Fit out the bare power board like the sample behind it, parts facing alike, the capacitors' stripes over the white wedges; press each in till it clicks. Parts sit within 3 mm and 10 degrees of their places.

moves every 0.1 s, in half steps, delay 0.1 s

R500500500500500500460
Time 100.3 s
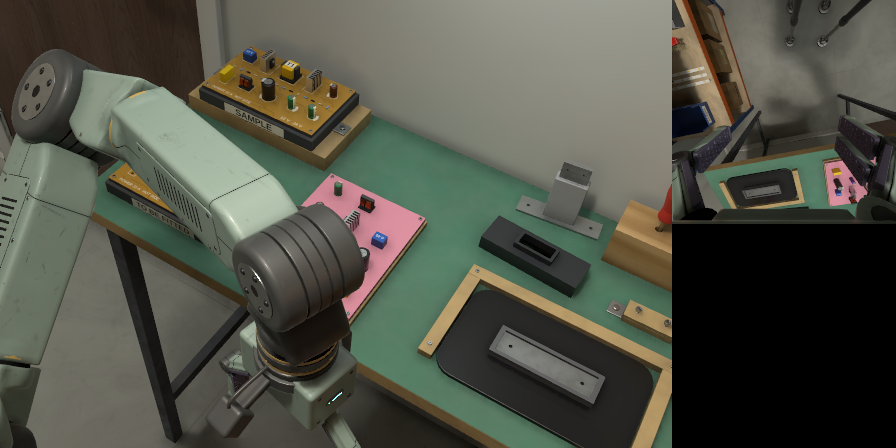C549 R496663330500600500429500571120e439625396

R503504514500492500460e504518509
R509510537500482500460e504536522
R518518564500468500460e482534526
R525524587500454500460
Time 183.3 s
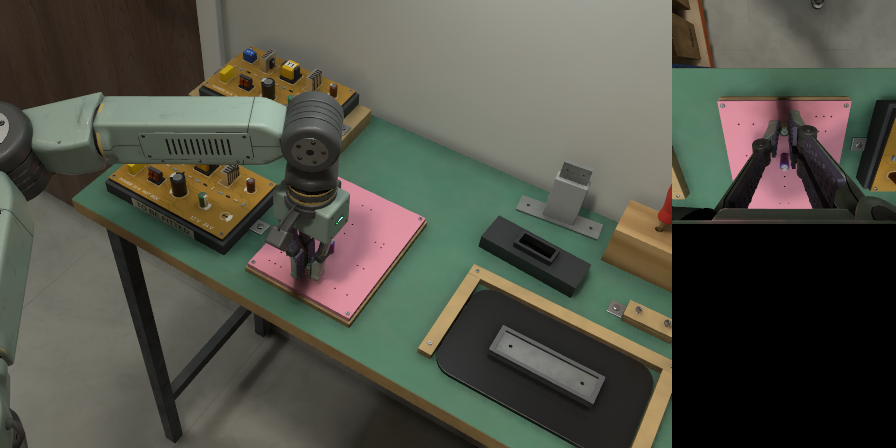C549 R497706413500600501416500554011e408655410

hold
hold
hold
hold
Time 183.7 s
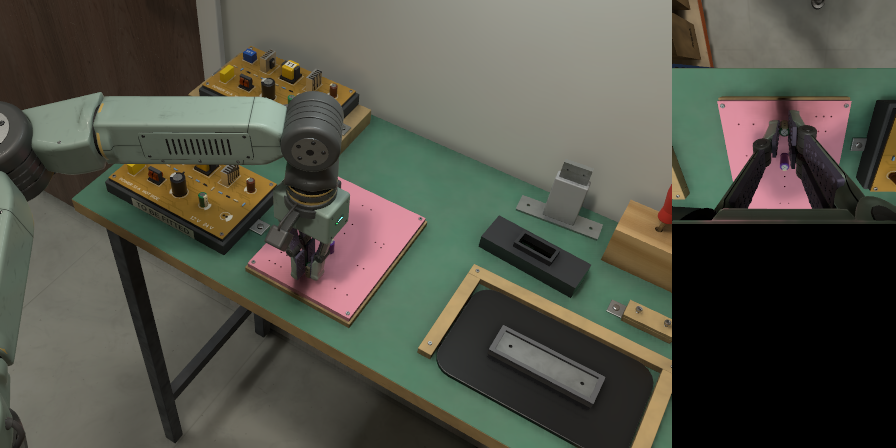C549 R497706413500600501416500554010e408655410

hold
R500476500
R498454502500496500500
R487444508500482500500
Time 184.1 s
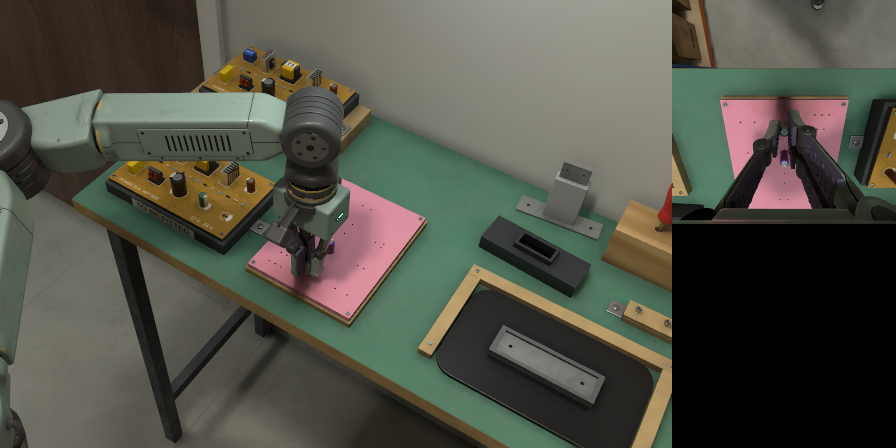C549 R497702413500600501415500553010e408653410

R475450519498464500500
R461464532498444500500
R451482540500428500500
R439494546500416500500
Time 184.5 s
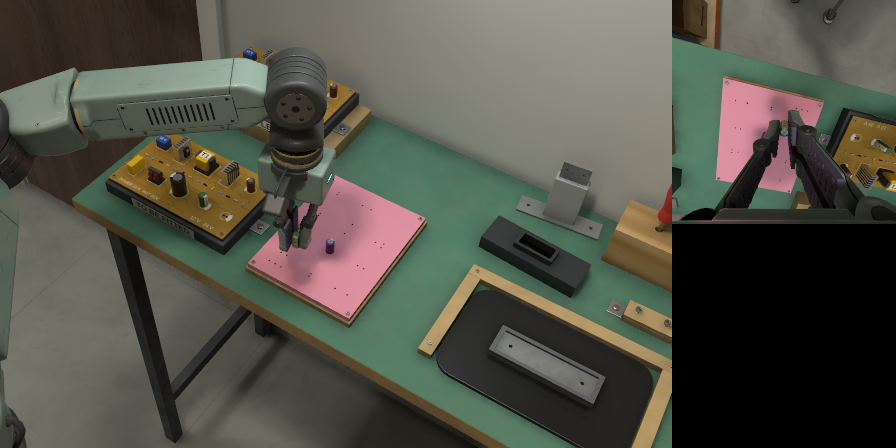C549 R490694419500600500402500518010e401647408

R438498548500412500500
R434500551500408500500
R436502549500408502500
R439504546500414502500
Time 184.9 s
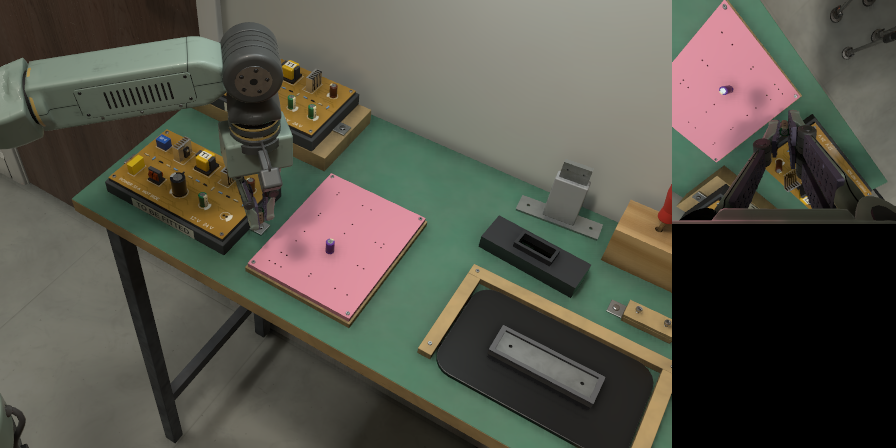C549 R476694430500600500412500453010e390644404

R445508543500422500500e464482480
R456516535502436500500
R466522527502452500500
R482526514500474500500
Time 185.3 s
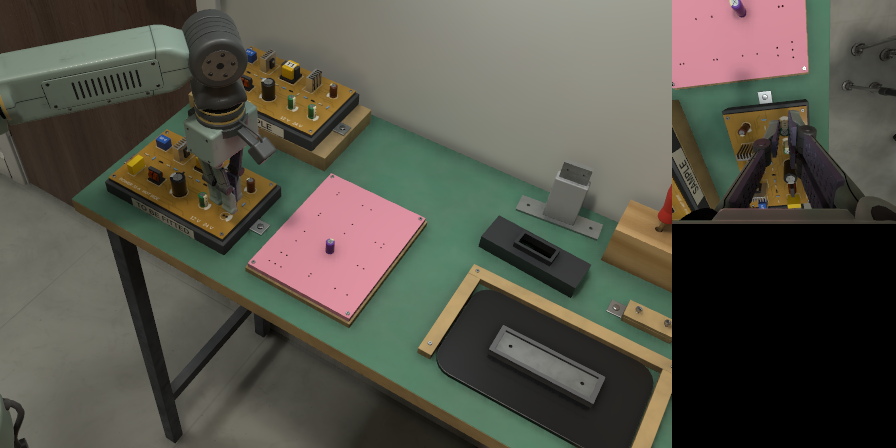C549 R466697437500600500443500418010e384642400

R495526505
R502520500
R502514500
hold
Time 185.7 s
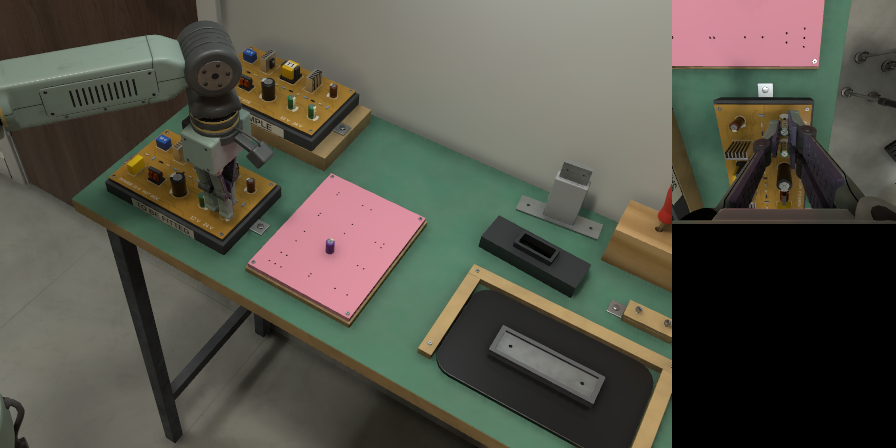C549 R466701438500600500446500416010e383644401

hold
hold
R500500498500496500500
R500504498500492500500
R500510500
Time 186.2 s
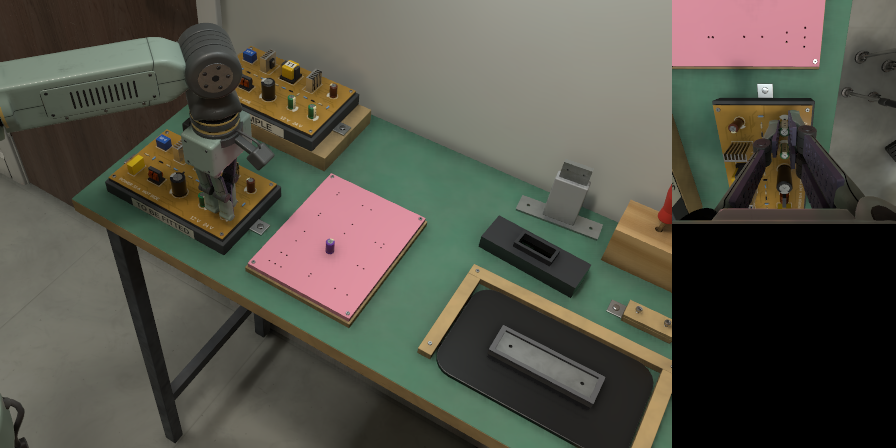C549 R466701437500600500448500415010e383644401

R500512500
R500508500
R500504500
hold
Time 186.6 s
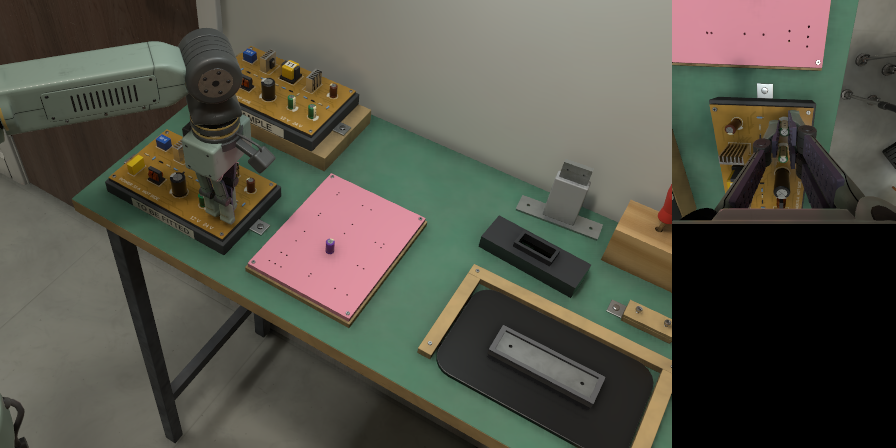C549 R466703437500600500449500414010e383645401

hold
R500512500
R500520500
R500522500
R500520500
R500510500
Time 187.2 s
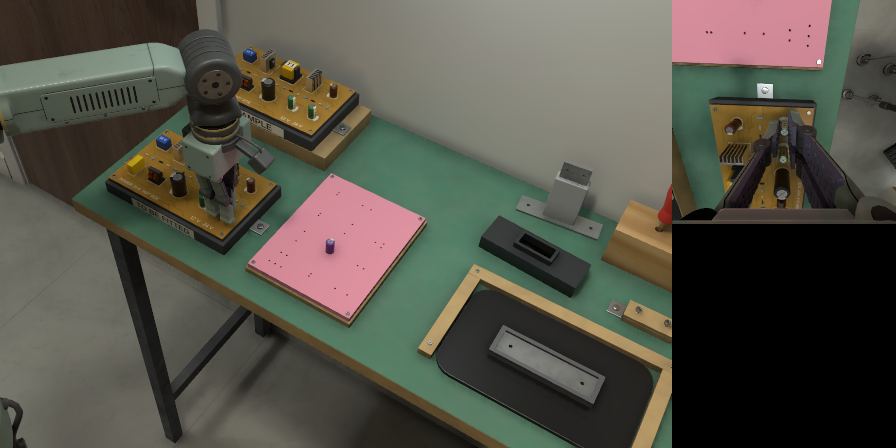C549 R466703438500600501449501414010e383645401

R500498500
R500496500
hold
hold
